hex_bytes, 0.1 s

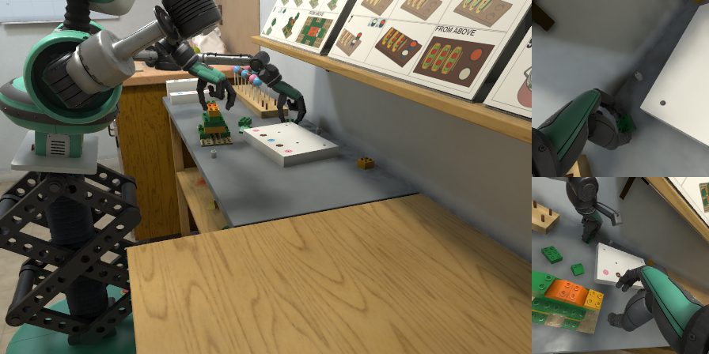R -149 323 1260, 5 100 5, 100 -5 2, 51, tips 14 13 124, 24 79 126, 6 80 126, -10 41 60, -21 40 55. L 81 424 1440, 0 100 -1, -100 0 5, 28, tips 15 -22 125, 24 -65 126, 6 -65 126, -10 -40 66, -21 -39 59. Base. Camera 1267, -1 40 91, 100 1 0

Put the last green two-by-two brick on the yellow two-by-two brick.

7028E48427B483992F73B8008008008008008008008008008017E48247FA80F81783584A7458227F4864E2F81B74F7A67F584B7D88008487D88008007F380080D7F3800800800
